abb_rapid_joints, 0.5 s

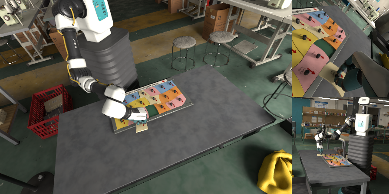R joints 19 30 79 60 -81 -61, 479 -351 70, 1 0 -100, 56 83 0, 2, tips 15 34 124, 16 58 126, 7 44 66, -10 41 59, -21 40 53. Torso joints 445. Base. Camera 808 -686 737, -43 55 -72, 86 50 -13
MoveAbsJ [18.8,29.8,79.2,60.3,-80.8,-61.4], vmax, fine, tool0;
g_MoveTo 1.9;
Set_thumb [15.3,34.3,124.0];
Set_index [15.8,58.0,125.7];
Set_middle [6.5,44.4,66.2];
Set_ring [-10.2,41.2,59.0];
Set_little [-21.4,40.0,53.2];
Set_torso [445.4];
Set_base [0.0,0.0,0.0];

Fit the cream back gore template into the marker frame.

MoveAbsJ [16.6,15.6,87.6,46.6,-84.7,-57.4], vmax, fine, tool0;
g_MoveTo 0.0;
Set_thumb [16.2,40.4,122.7];
Set_index [16.9,52.5,123.3];
Set_middle [6.5,44.6,65.9];
Set_ring [-10.6,41.3,58.8];
Set_little [-21.1,40.1,53.0];
